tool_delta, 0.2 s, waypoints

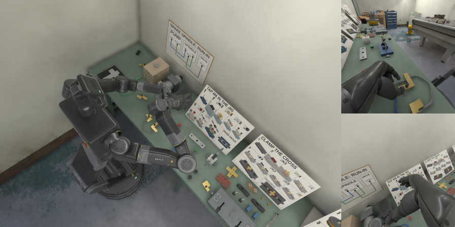R 146 980 659, 9 64 77, 100 -4 -9, 96, tips 15 -12 123, 21 106 124, 4 106 125, -13 107 122, -28 104 102. L 53 1372 686, -48 80 -35, -59 0 80, 10, tips 15 -29 125, 16 -65 125, 6 -43 75, -10 -40 66, -22 -39 60. Base. Camera 2282, 9 87 48, 99 -10 0

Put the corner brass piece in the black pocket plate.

R500500500500500500500 L505501539501500500501t500500500i500499500m500500500r500499501l500499500 B500500500
